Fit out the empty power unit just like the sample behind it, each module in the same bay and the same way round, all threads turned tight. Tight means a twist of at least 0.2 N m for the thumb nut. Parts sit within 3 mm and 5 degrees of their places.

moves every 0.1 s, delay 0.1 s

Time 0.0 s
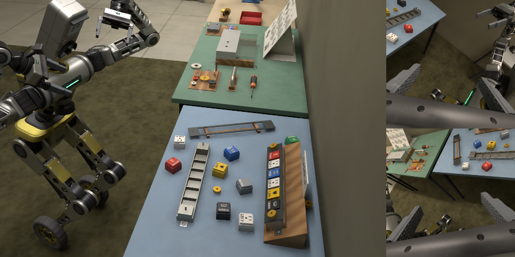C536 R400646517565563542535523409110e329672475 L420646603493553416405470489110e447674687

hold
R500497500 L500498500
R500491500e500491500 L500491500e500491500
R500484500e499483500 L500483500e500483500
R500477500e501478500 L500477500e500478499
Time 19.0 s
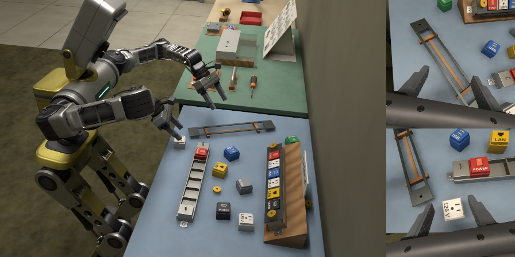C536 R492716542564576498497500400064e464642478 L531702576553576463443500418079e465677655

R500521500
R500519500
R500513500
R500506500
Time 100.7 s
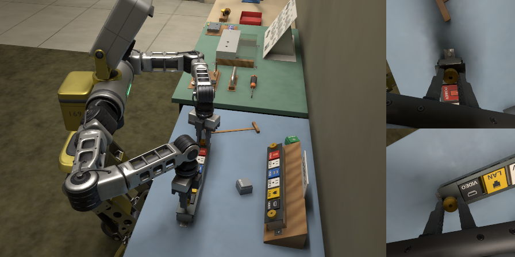C536 R499715449499600500534500594025e438665413 L514719532500600500588500452026e503668603

hold
R500501500
R501503500
R501504500500499499500
R500504500
R500505500500500500500
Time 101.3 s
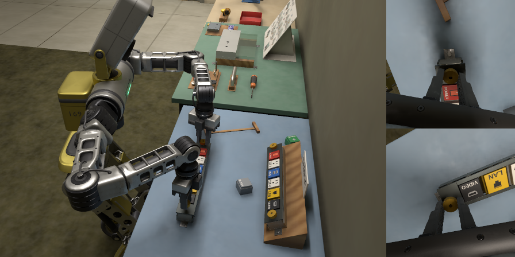C536 R500716449500600500534500594025e438665413 L514719532500600500588500452026e503668603

R500505500
R500505500
R500505500
R500504500
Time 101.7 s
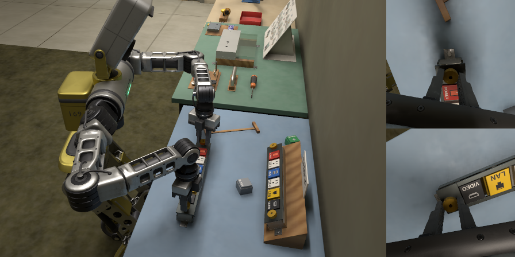C536 R500718449500600500534500594025e437666413 L514719532500600500588500452026e503668603

hold
hold
R500502500500521500500 L500500500500523500500
R500502500500543500500 L500500500500546500500
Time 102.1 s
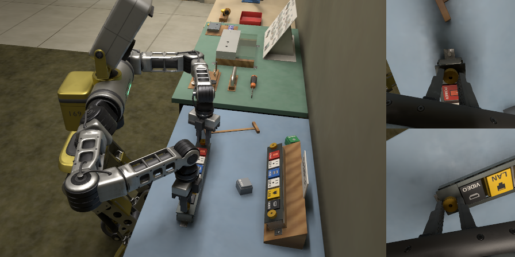C536 R500719449500600500537500593025e437666413 L514719532500600500586500449026e503668603

R500502500500551500500 L500500500500554500500
R500502500500551500500 L500500500500555500500
R500501500500552500500 L500500500500555500500
R500501500501552500500 L500500500500555500500
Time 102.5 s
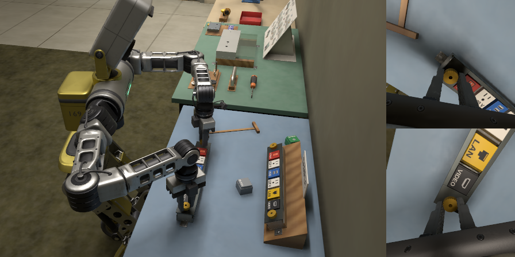C536 R500719449500600500590500543024e437666413 L514719532500600500522500402026e503668603

R500501500500552500500 L500500500500555500500
R500501500500552500500 L500500500500555500500
R501501500500552500500 L500500500500555500500
R501501500500552500500 L500500500500555500500
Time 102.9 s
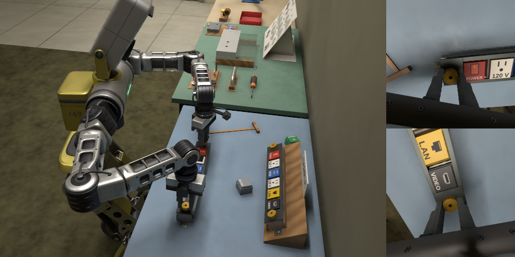C536 R499719449500600500595500468024e437666413 L514719532500600500443500418026e503668603

R501501500500551500500 L500500500500555500500
R501501500500551500500 L500500500500555500500
R501501500500552500500 L500500500500555500500
R501501500500552499500 L500500500500554500500
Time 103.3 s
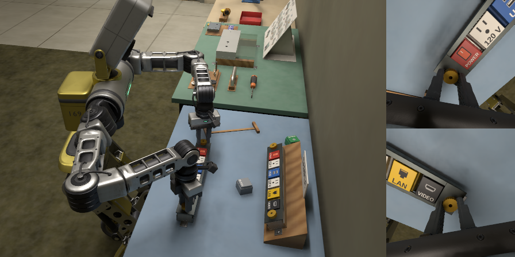C536 R499719449499600500546500411024e437666413 L514719532500600500401500486026e503668603

R501501500500552500500 L500500500500555500500
R501501500500552500500 L500500500500555500500
R501501500499552500500 L500500500500555500500
R501501500499552500500 L500500500500555500500
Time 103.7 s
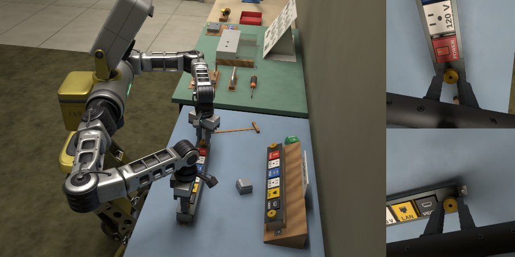C536 R499719449500600500471500404024e437666413 L514719532500600500422500563026e503668603

R501501500500552500500 L500500500500555500500
R501501500500552500500e501499501 L500500500500555500500
R501501500499552500500 L500500500500554500500
R501501500499551500500 L500500500500554500500
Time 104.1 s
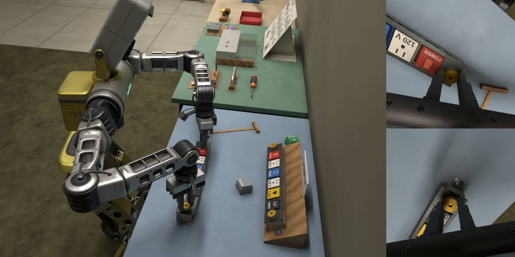C536 R499719449500600500413500451024e437666413 L514719532500600500493500600026e503667603

R501501500500551500500 L500500500500555501500
R501501499500552500500 L500500500500555500500
R501501499500552500500 L500500500500555500500
R501501499500548500500 L500500500500551500500
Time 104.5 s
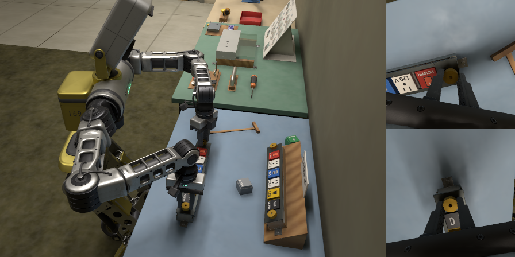C536 R500719449500600500403500525024e437666413 L514719532500600500568500573026e503667603

R500501500500531500500 L500500500500532500500
L500500500500512500500
R500501500
hold
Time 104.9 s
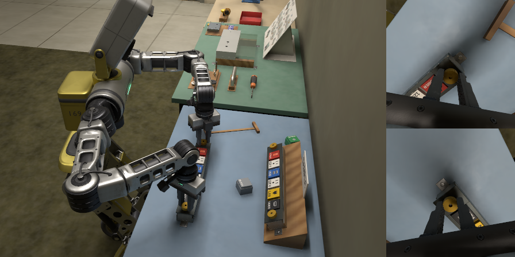C536 R500719449500600500419500558024e437666413 L514719532500600500591500541026e503667603

R500501500500500500510 L500500500500500500510
L500500500500500500508
hold
hold
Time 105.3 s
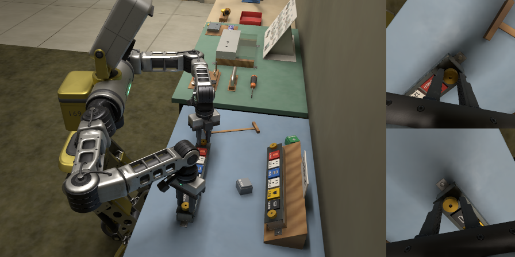C536 R500719449500600500419500558034e437666413 L514719532500600500591500541026e503667603

R500500500
hold
hold
hold
R500500500500496500500 L500500500500496500500
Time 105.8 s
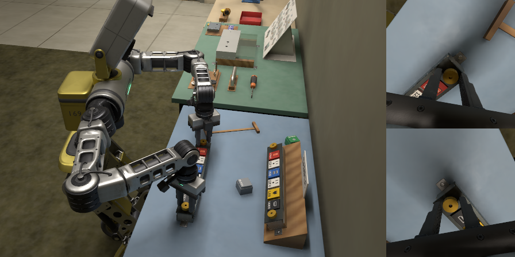C536 R500719449500600500419500558034e437666413 L514719532500600500591500541034e503667603

R500500500500475500500 L500500500500475500500
R500500499500453500500 L500500500500453500500
R500500499500443500500 L500500500500442500500
R500500500500441500500 L500500500500440500500
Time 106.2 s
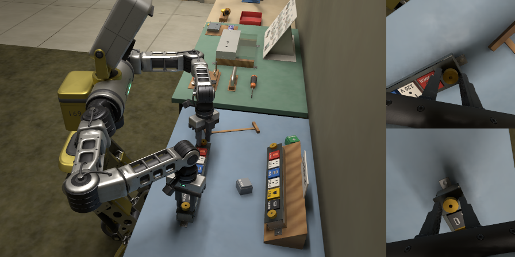C536 R500719449500600500403500526034e437666413 L514719532500600500571500571034e503667603

R500500500500440500500 L500500500500440500500
R500500500500440500500 L500500500500440500500
R500500500500440500500 L500500500500441500500
R500500500500440500500 L500500499500441500500
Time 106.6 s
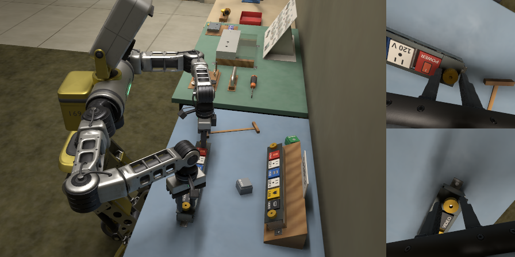C536 R500719449500600500419500441034e437666413 L514719532500600500488500599034e503667603

R500500500500441500500 L500500500500440500500
R500500500500441500500 L500500500500440500500
R500500500500440500500 L500500500500440500500
R500500500500440500500 L500500500500440500500
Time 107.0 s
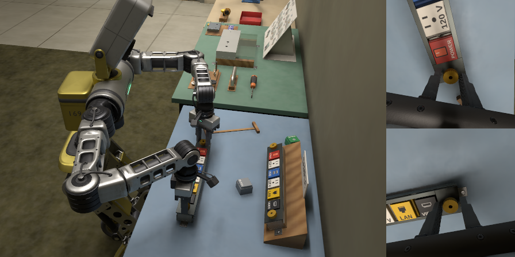C536 R500719449500600500495500400034e438667413 L514719532500600500415500553034e503667603

R500500500501440500500 L500500500500440500500
R500500500501440500500 L500500500500441500500
R500500500500441500500 L500500500500441500500
R500500500500441500500 L500500500500440500500
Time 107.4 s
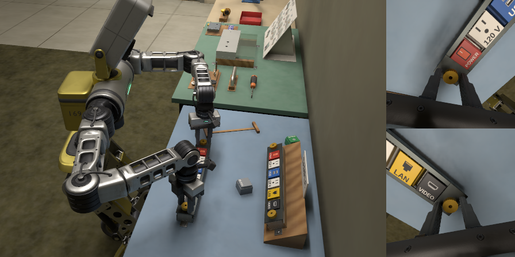C536 R500719449500600500576500435034e437667413 L514719532500600500406500467034e503668603

R500500500500440500500 L500500500500440500500
R500500500500440500500 L500500500500440500500
R500500500500440500500 L500500500500440500500
R500500500500440500500 L500500500501440500500
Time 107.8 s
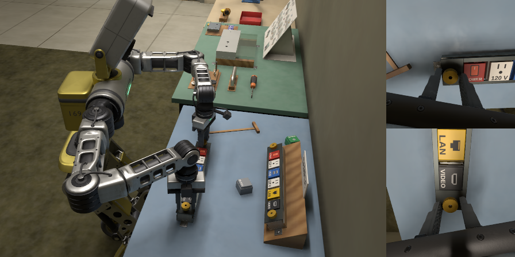C536 R500719449500600500598500518034e437667413 L514719532500600500467500406034e503668603

R500500500501440500500 L500500500501441500500
R500500500500440500500 L500500500500441500500
R500500500500441500500 L500500500500440500500
R500500500500444500500 L500500500500443500500
